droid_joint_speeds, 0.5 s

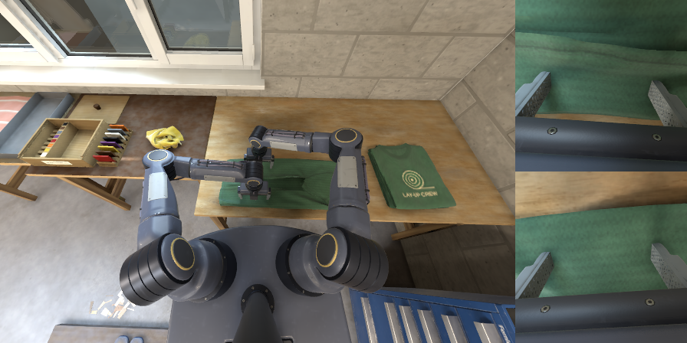R joints 17 90 53 78 -93 71 -112, 517 -30 777, 0 0 -100, -7 -100 0, 110. L joints 23 99 57 109 -110 82 89, 353 -2 777, 0 0 -100, -7 -100 0, 110. Torso joints 586. Base. Head -2 61. Camera 39 -3 1582, 48 -2 -88, -4 -100 0

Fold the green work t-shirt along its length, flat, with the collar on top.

[-0.02, -0.06, 0.09, 0.04, 0.03, 0.10, 0.02, 0.00, 0.01, -0.08, 0.11, 0.09, 0.09, 0.09, 0.01, 0.00, 0.000, 0.000, 0.000, 0.000, 0.00, 0.00]
